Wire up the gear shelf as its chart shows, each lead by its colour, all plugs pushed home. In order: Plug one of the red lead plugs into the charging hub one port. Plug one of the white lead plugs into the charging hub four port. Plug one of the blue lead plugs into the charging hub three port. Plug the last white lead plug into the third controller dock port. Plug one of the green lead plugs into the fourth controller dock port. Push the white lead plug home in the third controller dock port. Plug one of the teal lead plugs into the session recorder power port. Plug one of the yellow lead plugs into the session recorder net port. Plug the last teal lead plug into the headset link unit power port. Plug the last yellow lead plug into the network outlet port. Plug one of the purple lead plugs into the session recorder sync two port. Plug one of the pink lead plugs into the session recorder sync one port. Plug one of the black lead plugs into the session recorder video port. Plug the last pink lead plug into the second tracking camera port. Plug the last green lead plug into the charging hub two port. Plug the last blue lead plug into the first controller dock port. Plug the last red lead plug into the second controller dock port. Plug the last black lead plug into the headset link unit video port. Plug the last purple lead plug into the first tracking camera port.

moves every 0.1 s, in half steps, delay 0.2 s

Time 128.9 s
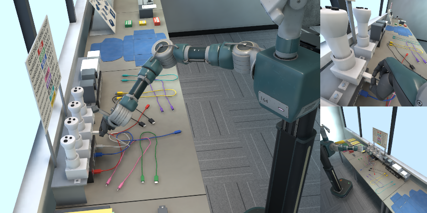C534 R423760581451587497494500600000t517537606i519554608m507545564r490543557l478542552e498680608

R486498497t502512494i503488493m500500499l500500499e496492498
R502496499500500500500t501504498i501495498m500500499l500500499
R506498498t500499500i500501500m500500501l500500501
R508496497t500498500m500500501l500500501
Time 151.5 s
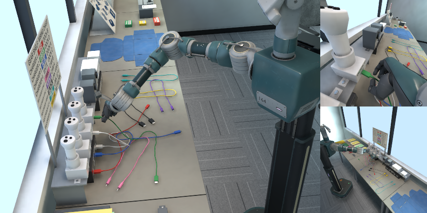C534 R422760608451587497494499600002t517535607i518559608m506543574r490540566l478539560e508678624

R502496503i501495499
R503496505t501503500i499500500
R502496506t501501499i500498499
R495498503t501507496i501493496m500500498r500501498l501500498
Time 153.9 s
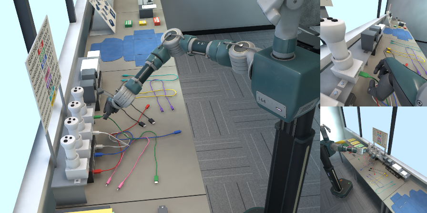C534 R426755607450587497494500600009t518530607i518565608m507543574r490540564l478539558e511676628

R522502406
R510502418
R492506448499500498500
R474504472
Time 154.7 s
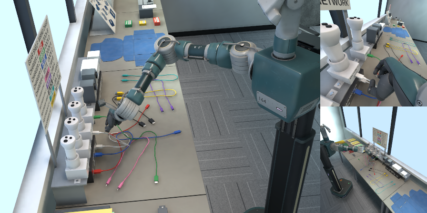C534 R430753581451587497494500600007t518531606i518563608m507543574r490540566l479539559e502679616

hold
hold
R493508500
R483520499
R477530498
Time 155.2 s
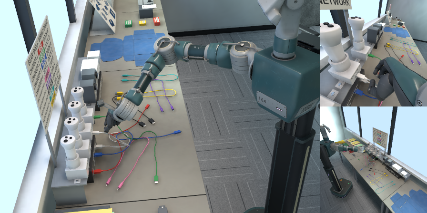C534 R429753581451587497493500600007t518531606i518563608m507543574r490540566l479539559e502679616

R479530497
R489522498
R499512498
hold
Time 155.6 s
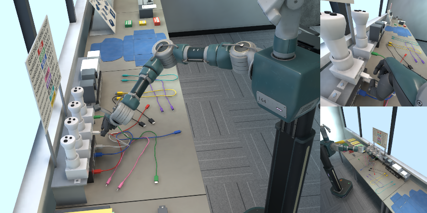C534 R424759581451587497493500600007t518531606i518563608m507543574r490540566l479539559e500682612

hold
hold
Rt500504500i501495500
hold
Ri501495500
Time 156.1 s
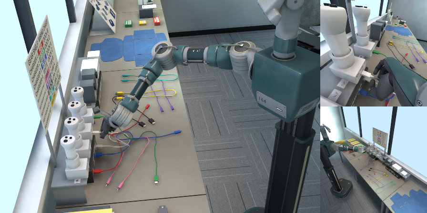C534 R424761581451587497493500600007t518531606i518563608m507543574r490540566l479539559e499683611

R500498500t499502500i500495500
R500494500i500495500
R502492499t500502500i500495500
R497492499501500502500t500503500i500500499
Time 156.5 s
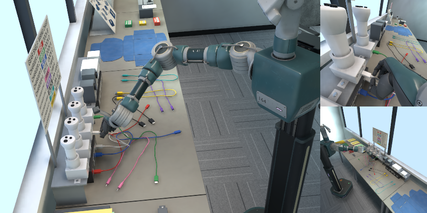C534 R423761581451587497493500600000t518535606i519557608m507543574r490540566l479539559e499683611

R491496497t500503500
R487498494t501501499i501497498
R482498495498500501500t501501498i501493497m500500498r500500499l500501499
R478498496t501502498i501492497m500500497r500500497l500500498
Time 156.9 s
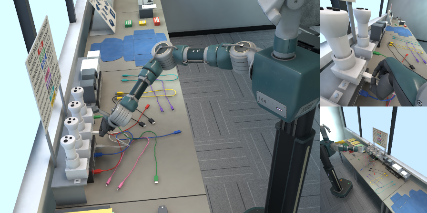C534 R423760581451587497494499600000t517538606i519555608m507543574r490540566l479539559e499683610

R472498494498498504500t501504498l500500497
Rt501505498i501493498m500500497r500500497
R474500493t501506498i501492498m500500497l500501498
Rt501507497i501492497r500501498l500501498
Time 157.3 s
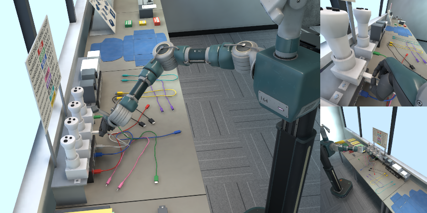C534 R422760581450587497494500600000t517536605i519554606m507543571r490540563l479539557e499683609

hold
Rt502508497i502491497m500501498r499501498
Re497510492
Rt502509496i502489496r500501498l500501499e502524496
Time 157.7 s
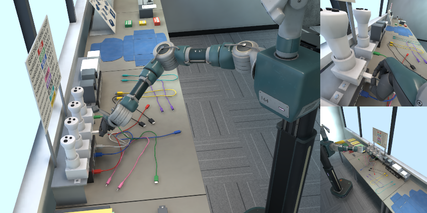C534 R422760581450586497494500600000t517536605i519554606m507543569r491541561l479540555e499683609

Re505532497
Rt500512495m500500499l500501498e507536496
Ri502489496m500500498r500501499e511540498
Rt502513494i502488495e508538494
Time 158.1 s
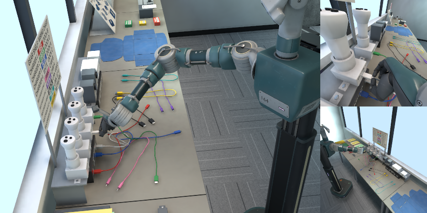C534 R422760581450586497494500600000t517535605i519553606m507544567r490542559l478541554e500687610

Re507536493
Rt502514493i502487494m500500499r499500499e508538490
Re509542489
Rt503515492i503486493m500500499r500500498l500500499e510542486
